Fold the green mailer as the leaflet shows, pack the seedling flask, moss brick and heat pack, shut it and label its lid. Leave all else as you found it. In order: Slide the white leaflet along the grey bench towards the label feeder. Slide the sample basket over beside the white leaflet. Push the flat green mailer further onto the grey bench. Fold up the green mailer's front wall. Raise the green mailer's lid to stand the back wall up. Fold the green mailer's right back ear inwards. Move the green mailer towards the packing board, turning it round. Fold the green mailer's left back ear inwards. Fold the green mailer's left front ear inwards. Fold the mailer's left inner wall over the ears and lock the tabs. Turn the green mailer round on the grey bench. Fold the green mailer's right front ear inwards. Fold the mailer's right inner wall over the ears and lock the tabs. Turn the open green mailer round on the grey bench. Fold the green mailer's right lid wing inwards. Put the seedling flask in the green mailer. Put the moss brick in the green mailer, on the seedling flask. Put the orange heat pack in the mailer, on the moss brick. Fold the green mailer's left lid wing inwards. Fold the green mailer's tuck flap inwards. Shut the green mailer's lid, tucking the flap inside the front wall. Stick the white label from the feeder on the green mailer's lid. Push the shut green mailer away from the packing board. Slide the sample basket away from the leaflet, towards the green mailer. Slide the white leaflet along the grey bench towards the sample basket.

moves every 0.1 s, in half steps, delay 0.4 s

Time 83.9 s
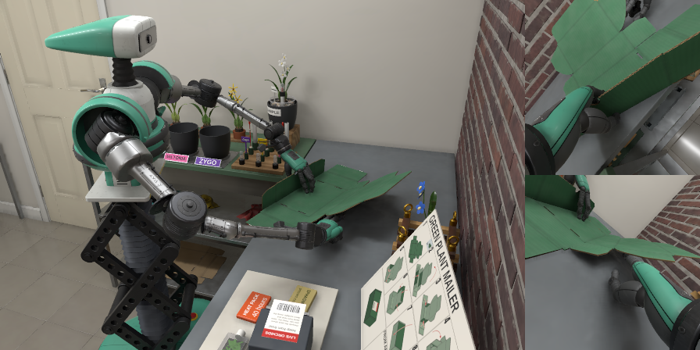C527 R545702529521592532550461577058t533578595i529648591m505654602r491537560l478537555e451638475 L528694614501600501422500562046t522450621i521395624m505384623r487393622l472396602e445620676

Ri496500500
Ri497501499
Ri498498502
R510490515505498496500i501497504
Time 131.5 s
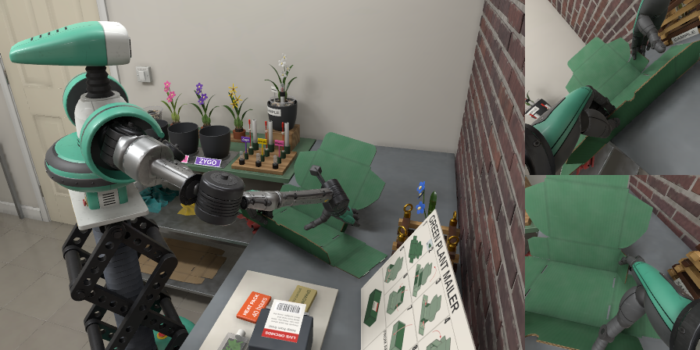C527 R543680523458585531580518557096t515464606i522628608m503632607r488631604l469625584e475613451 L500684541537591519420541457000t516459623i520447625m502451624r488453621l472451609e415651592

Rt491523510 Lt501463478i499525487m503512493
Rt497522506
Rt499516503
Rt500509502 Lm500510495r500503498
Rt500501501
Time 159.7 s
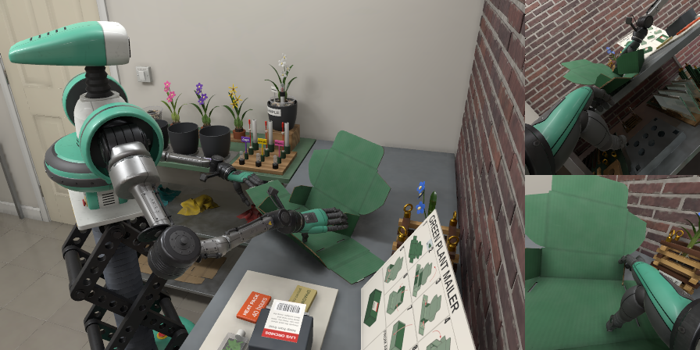C527 R538689532518583553594470515096t495497622i524630607m500632607r487631604l470624584e449642442 L488701606549575457443566549065t515493624i521413626m504414625r487412622l472411609e374657632

L551452443486526489500
L555466437483526488500
L552478434480522488500
L549486437481518490500
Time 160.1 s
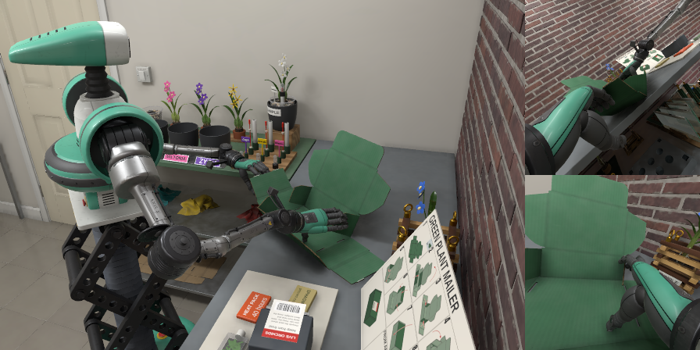C527 R538689532518583553594470515096t495497622i524630607m500632607r487631604l470624584e449642442 L494685599546570446455571554065t515493624i521413626m504413625r487412622l472411609e381654634

L545490438489512493500
L543492442
L541494449504498502500m500499501
L540498457511496507500e525484487
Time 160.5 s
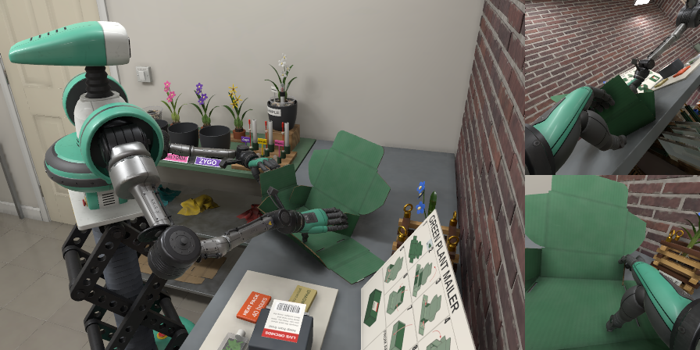C527 R538689532518583553594470515096t495497622i524630607m500632607r487631604l470624584e449642442 L504678586541559430470581550066t515493624i521413626m504413625r487412622l472411609e398652625

L541498464518494509500e525478495
L543498467522494511500m499499500e527476496
L532500476516496510500m499498500
L517504486
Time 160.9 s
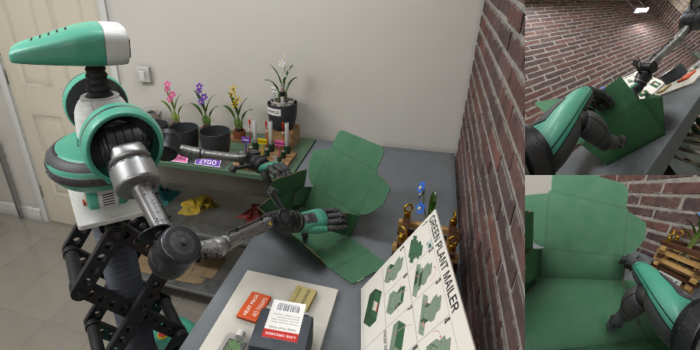C527 R538689532518583553594470515096t495497622i524630607m500632607r487631604l470624584e449642442 L512676575540557428473582550065t515493624i521413626m504413625r487412622l472411609e410649616

hold
hold
hold
hold
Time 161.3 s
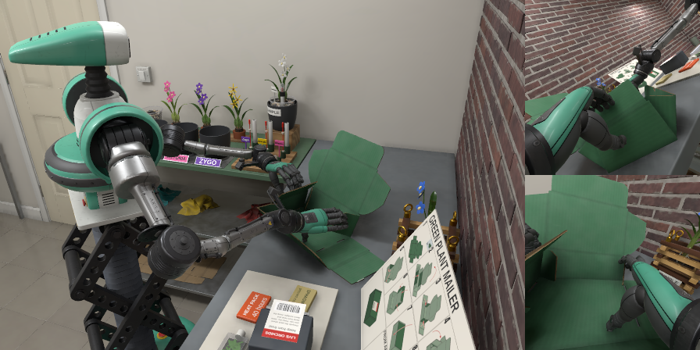C527 R538689532518583553594470515096t495497622i524630607m500632607r487631604l470624584e449642442 L519676569537567436466574558065t515493624i521413626m504413625r487412622l472411609e415645615

R499500498499496514500 L496500508489498493500
R497482497497496528500 L490500516476498486500
R501472494495496535500 L488500520468500483500
R501470492494494536500 L488498520468500483500
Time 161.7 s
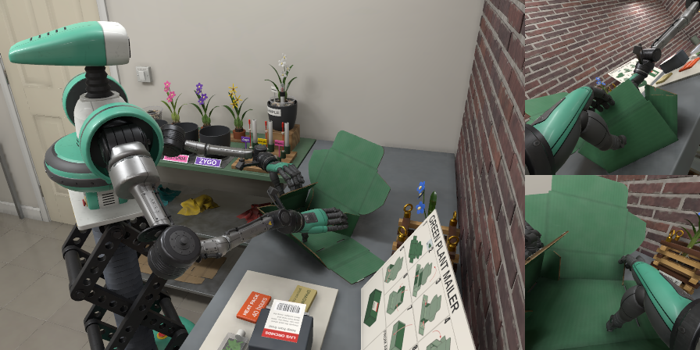C527 R538689532518583553594470515096t495497622i524630607m500632607r487631604l470624584e449642442 L519676569537567436466574558065t515493624i521413626m504413625r487412622l472411609e415645615

R500472487494492536500i495501499m505494503 L486498521469500481500
R499474486494490536500i496502498 L485498520470500483500
R499478486492488538500m504493504 L492496512480500488500
R499482483491486536500i497503498
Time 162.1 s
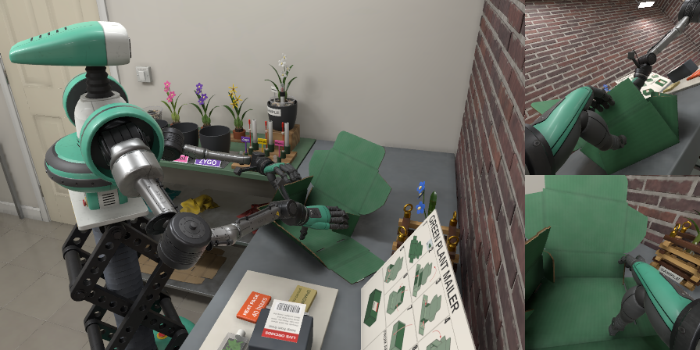C527 R537686531502586551598487517096t490493619i524630607m501633606r487631604l470624584e456632440 L517675572543552427473585545066t515493624i521413626m504412625r487412622l472411609e414647612

R498486481492484535500i497503498m504492505 Lm500500501
R498490478492484535500m503492505
R497498477493484529500i496502498
R495506475494484521500 Lm501500500
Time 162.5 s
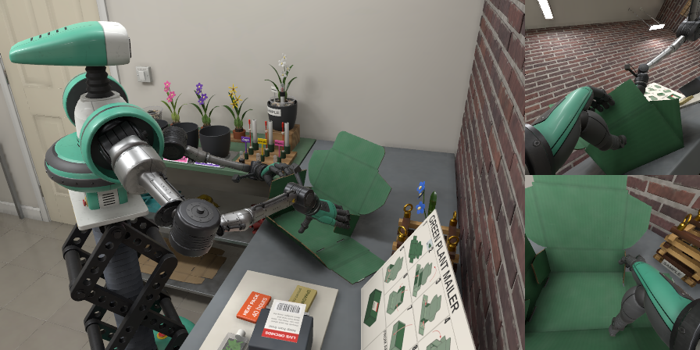C527 R536680528478586545596512523096t489493619i523629607m502634606r487631604l470624584e462625441 L515674575548535420482594530066t515493624i521413626m504412625r487412622l472411609e418645608

R496510483496490514500i495503497m503492504
Lm501500499
R497508500
Ri496504497m504492504
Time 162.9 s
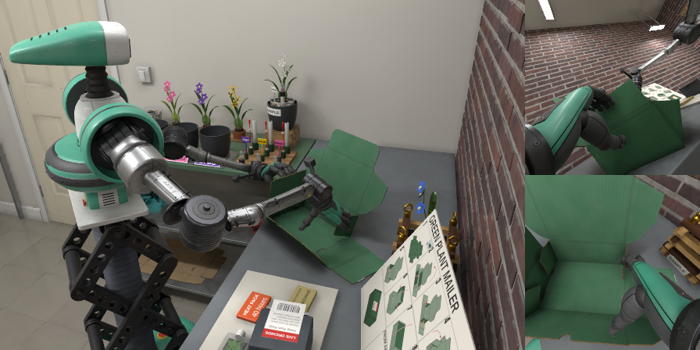C527 R535678523458582537589531533096t489493619i524630607m502633606r487631604l470624584e466625445 L515674575548535420482594530066t515493624i521413626m504412626r487412622l472411609e419644607

hold
Ri497503497m503493504
R495508494i498501499m501497502 Lm499500500
R489508486498498504500i499500500m500501500
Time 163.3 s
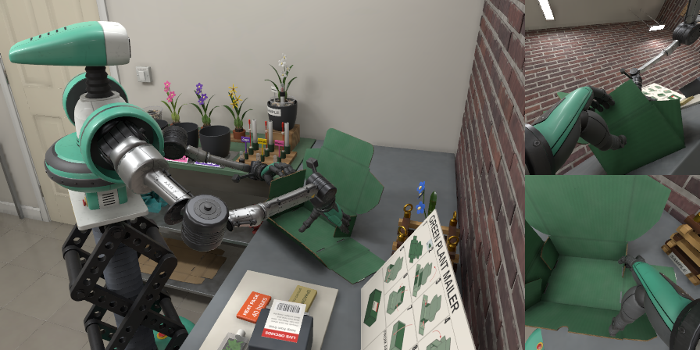C527 R535678521454582535587534535096t489493619i524630607m501633606r487631604l470624584e467625446 L515674575548535420482594530066t515493624i521413626m505413625r487412622l472411609e419644607

R483510483500498503500t500499500i499500500m500501500l500501499
R485512484500498500500t500498499m500499500l499501498
R486514486502500499500t500497499
R487514487502500499500t504494499m501498501l500501499 Lm500501500
R491510492502500499500t511486496i497499500m503497502
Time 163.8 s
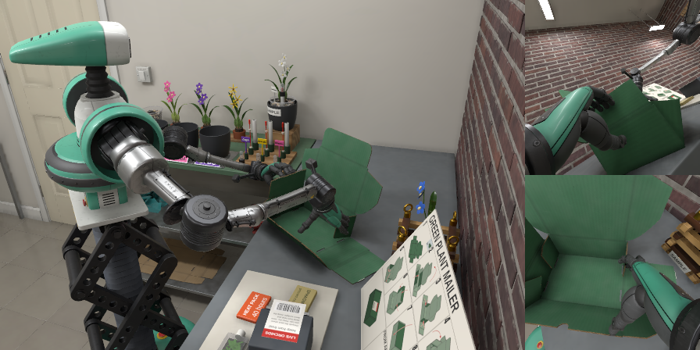C527 R533678520454582535587534536096t489493619i525631606m501633606r487631604l470624584e466624445 L515674575548535420482594530066t515493624i521413626m504413625r487412622l472411609e419644607

Rt517478491i495499501m504496503
Rt515479488i494499501m505495504
Rt512486491m505494504 Lm500500501
Rt509494495i493499500m506494504
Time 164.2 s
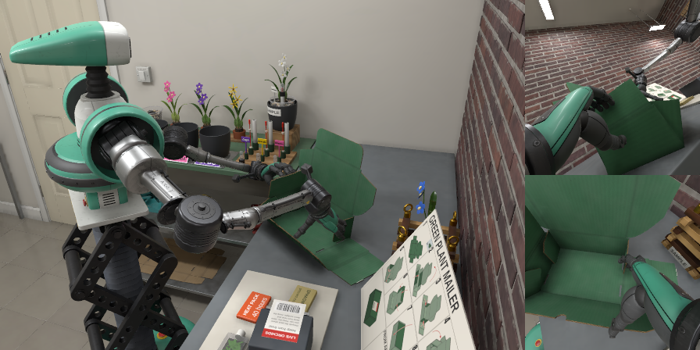C527 R531681517454582535587533537096t490489618i525631606m500634605r487631604l469624585e464623441 L515674575548535420482594530066t515493624i521413626m504413625r487412622l472411609e419644607

Ri492500499m507493504
R497502500 Lm501500500
Ri491501498m508492504
hold
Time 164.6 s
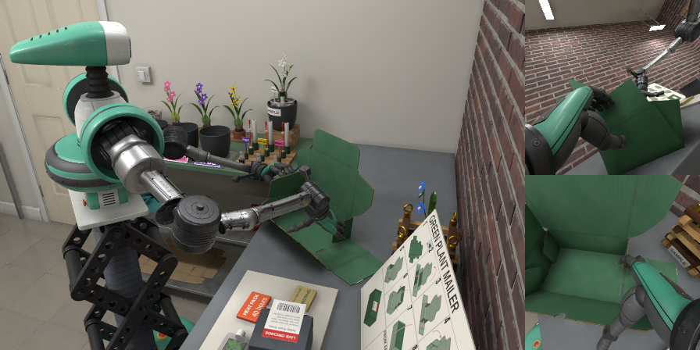C527 R530681517455582535587532537096t507467609i525629608m501633606r487631604l469625583e463622441 L515674575548535420482594530065t515493624i521413626m504413625r487412622l472411609e419644607

Ri490502498m509491504
Lm500501500
R498504501502502499500i489503497m510490504
R494512505505508491500i489503496
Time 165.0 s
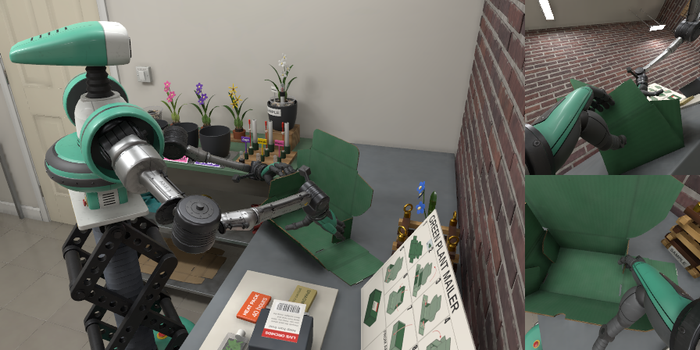C527 R530681517455582535587532537096t514464606i524628608m501633607r487631604l469625583e463622440 L515674575548535420482594530066t515493624i521413626m504413626r487412622l472411609e419644607

R489522509509514480500i489503496m511490504 Lm499501500
R485528513511518476500i489504496
R486526514509516477500i488504496m512491505
R490516510507510486500m513491505
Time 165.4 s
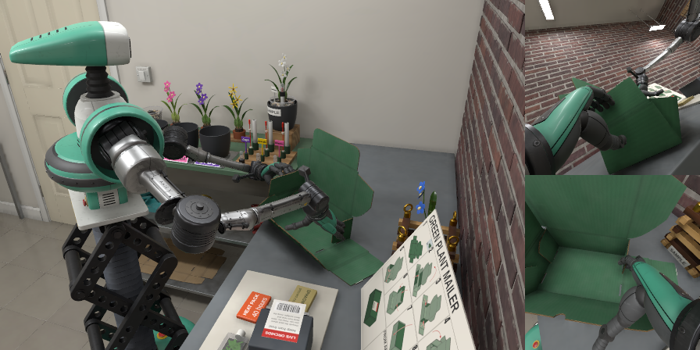C527 R530681517456583535588531536096t514464606i523628608m501632607r487631604l469625583e463622440 L515674575548535420482594530066t515493624i521413626m505413625r487412622l472411609e419644607

R495506507i488503496
Ri488503496m514492504
Ri487503495
Rt499500501m515492503
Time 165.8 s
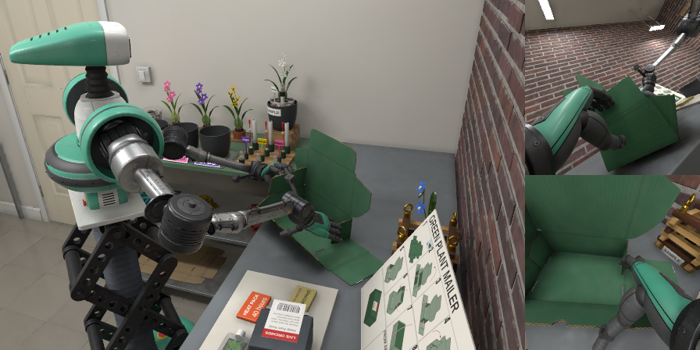C527 R529686519474586544595514527096t514464606i523629608m501630608r487631604l469626583e459618435 L515674575548535420482594530065t515493624i521413626m504413625r487412622l472411609e419644607

Rt487510508i487504495
Rt488519513 Lm500500499
Rt488523513
Rt493526510i487502496m514490504
Rt492536509 Lm500499501
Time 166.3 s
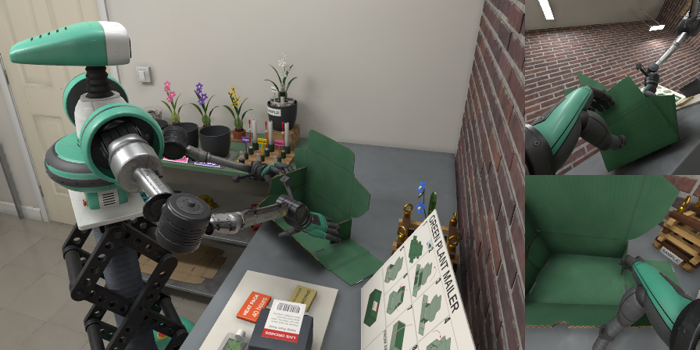C527 R528687520478587545596512526096t514464606i522629608m501630608r487631604l469626583e458618434 L515674575548535420482594530065t515493624i521413626m504413625r487412622l472411609e419644607

R501504502t493535504
Rt494520501i488503496
Rt498502500
Rt503496501i488504495m514492504
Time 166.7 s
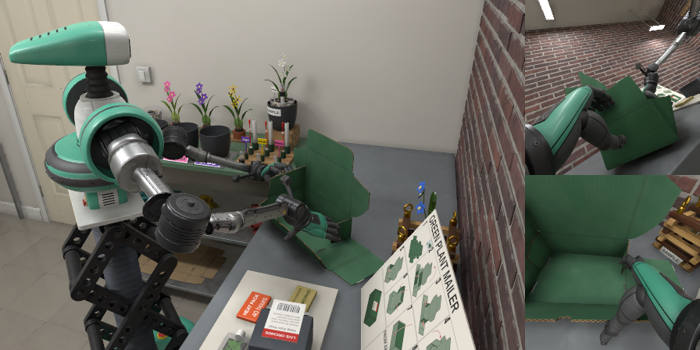C527 R528686520477587544596512525096t501483619i522630607m501631608r487631604l469626583e458618434 L515674575548535420482594530065t515493624i521413626m504413624r487412622l472411609e419644607

Rt501512501 Lm501501500
hold
Rt498513499
Rt497506499
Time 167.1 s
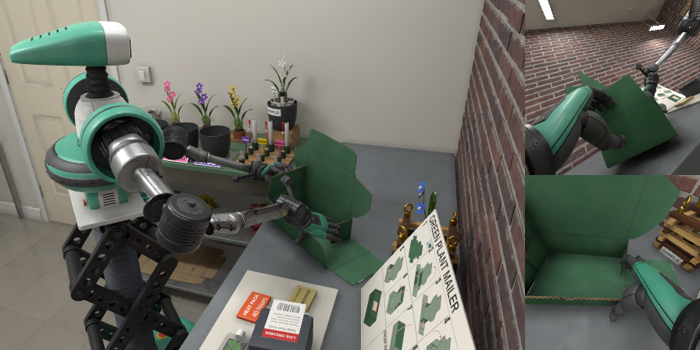C527 R528687520477587545596512526096t494512623i522630607m502631608r487631604l469626583e458618434 L515674575548535420482594530066t515493624i521413626m504412625r487412622l472411609e419644607

Rt494499498
Rt494489497
Rt495488498 Lm499501500
Rt496487498m514492504
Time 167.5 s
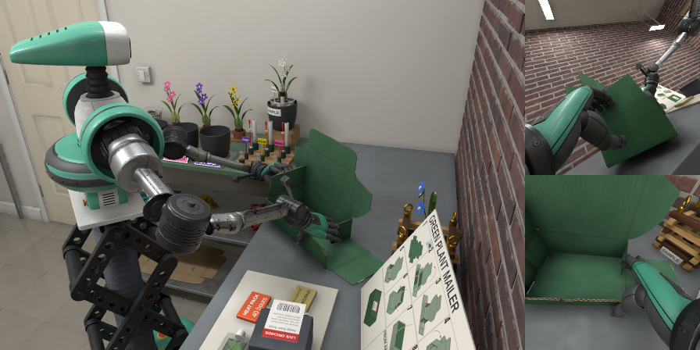C527 R528687520477587545596512526094t495522624i522630607m502631608r487631604l469626583e458618434 L515674575548535420482594530066t515493624i521413626m505413625r487412622l472411609e419644607

Rt499496500
Rt500502500
hold
Rt501504500
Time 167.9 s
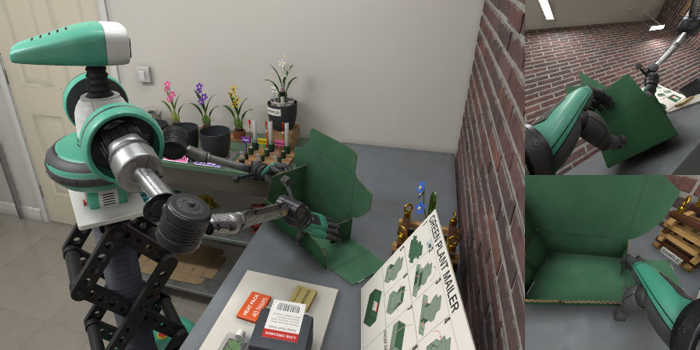C527 R528687520477587545596512526096t488515621i522630607m502631608r487631604l469626583e458618434 L515674575548535420482594530066t515493624i521413626m504413625r487412622l472411609e419644607

Rt498493499
Rt496485497
Rt499497500
Rt502507501
Rt503511502
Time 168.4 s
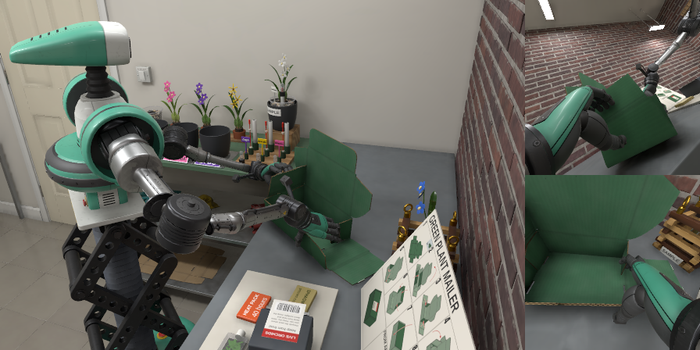C527 R528687520477587545596512526096t487513621i522630607m502631608r487631604l469626583e458618434 L515674575548535420482594530066t515493624i521413626m504413625r487412622l472411609e419644607

Rt501503500 Lm501500499
Rt499492498
Rt498490498 L501506494507500505500t500498500r500503500l500503500
Rt499494499 L502514483520498512500t500490500i500504500m500502500e466528525
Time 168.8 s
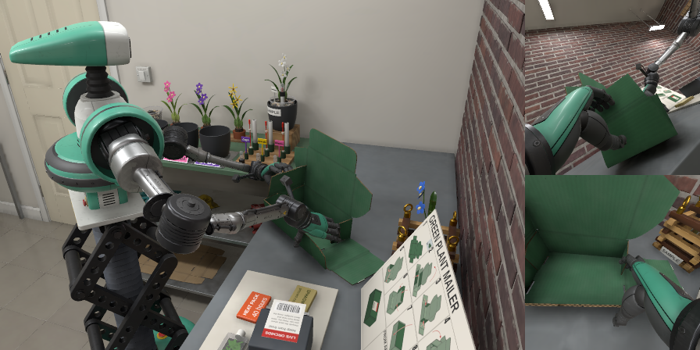C527 R528687520477587545596512526096t486509621i522630606m502631608r487631604l469626583e458618434 L515674575548535420482594530065t515493624i521413626m504413625r487412622l472411609e419644607

L504518476531498519500t501479499i500510500m500506501e460528533
L508516472535498521500t502469495i499517499m500510500e474512532
Rt500499500 L514514473535500521500t500507500i500500499m499501501e492498525
Rt500498499 L517512473536500522500i500494500e503486523
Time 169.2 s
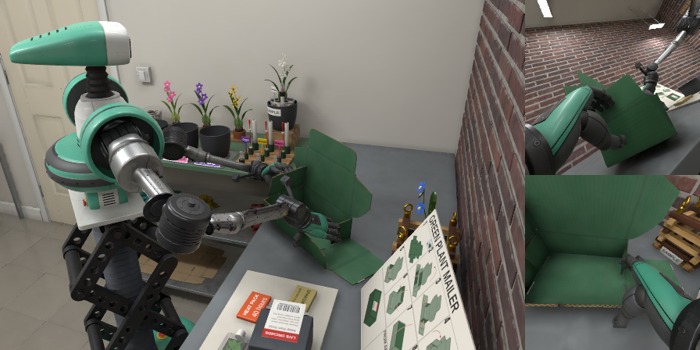C527 R528687520477587545596512526096t485504619i522630607m502631608r487631604l469626583e458618434 L516675574547538421480592533065t515492624i521412626m505413624r487414622l472413609e418645608

Rt500497499 L515510475536500522500t499520502i501491500m499497501e511478522
L517504476538500521500i500497500m500498501
Rm515491504 L514504479530500517500
Rt500499500i488502496 L508504488516500510500i500501500
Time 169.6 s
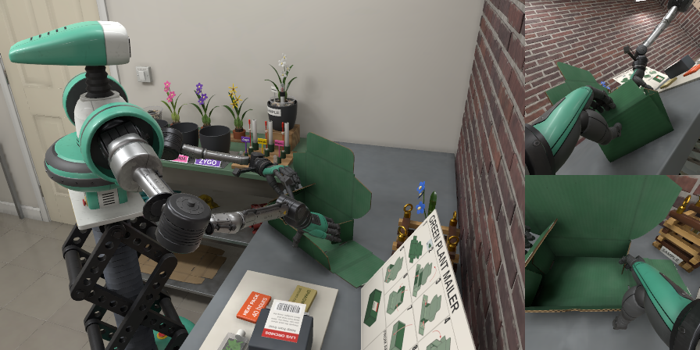C527 R528687520477587544596512525096t485503619i523630606m501632607r487631604l469626583e458618435 L517678570541562433468579553043t516477624i521421625m504418625r487415622l472414609e413648614

L503504497507500505500m500501501
hold
Ri488504496
R498500504503500500500 L500504500i500501501m500502501
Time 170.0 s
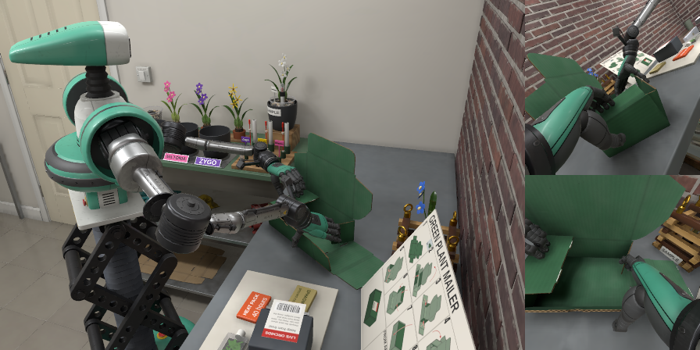C527 R528687520477587545596512525096t485500618i523630606m501631607r487631604l469626583e458618435 L520679566532579448459561567060t515490624i521415625m504414625r487415622l472414609e415643618

R496500514503514500500i488503496 L501504494
R495502525504528502500 L503504487m501503500
R495500532504536502500 L503504485
R498502533504538502500 L503504485
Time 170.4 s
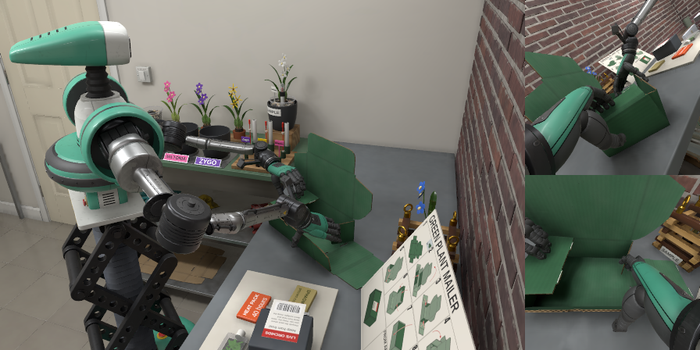C527 R528687520477587544596512525096t485500618i523630606m501631607r487631604l469626583e458618434 L520679566532580449458560568061t515490624i521415625m504414626r487415622l472414609e416642618

R501502533503538500500 L505504483m500502500
R503502529503536500500e502540522 L503502485i500500499
R502500519501524502500m514490504 L502500490
hold
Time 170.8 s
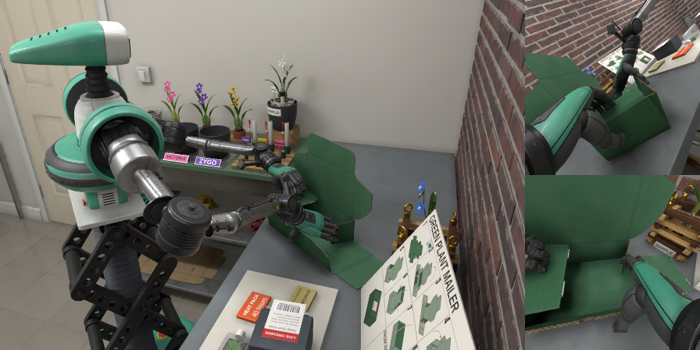C527 R528687524487587548599512506096t484499618i523630606m501632607r487631604l469626583e458620435 L520679564532580449458560568059t515490624i521416626m504416626r487415622l472414609e416642617

R501500504m514489505
R501500502503500500500
Lt501497500
Lm500500499
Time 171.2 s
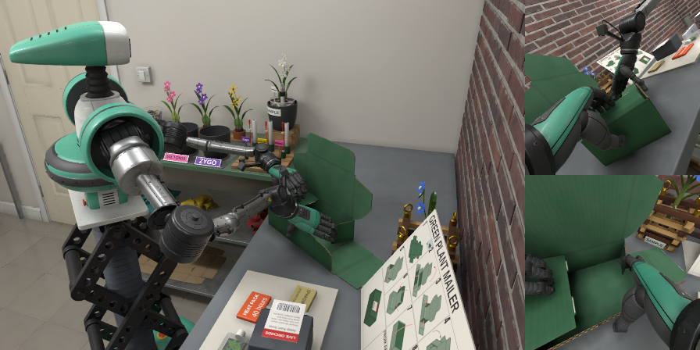C527 R529687529497587550598512485096t484499618i523630607m502632607r487631604l469626583e458627439 L520680562531580449458560568061t514492624i521416625m504417626r487415622l472414609e417642616

L502502499t501498500i500502500m500501499r500502500l500503500
R500500497503496500500 L502508499507500505500t501499500i500506500m500501500r500505500l500506500
R501500494503492500500 L503512497517500512500i500501500m500500501l500506500
L503518497525500515500t501491500i500503500m500501500r500504500l500503500
Rt500499500 L503518497527500517500m500501500
